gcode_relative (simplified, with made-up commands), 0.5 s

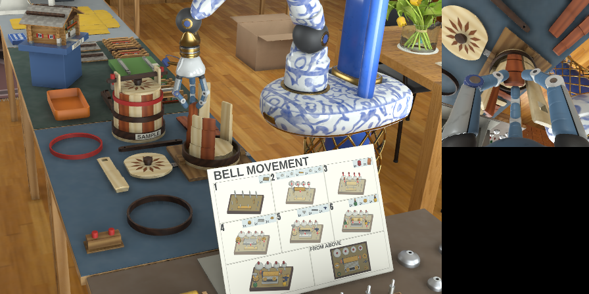R 442 -72 172, -4 5 -100, -100 7 4, 27, tips 0 -21 146, 18 10 146, -20 11 147. Base. Camera 1337 1449 899, -50 -75 -44, -84 53 4

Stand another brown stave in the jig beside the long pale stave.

G91 G1 X2.0 Y21.5 Z33.9 A0.8 B-2.2 C36.0 S62.1
M100 (thumb) 0.0 -19.8 0.7
M100 (index) 17.8 10.5 0.8
M100 (middle) -16.9 9.9 0.0
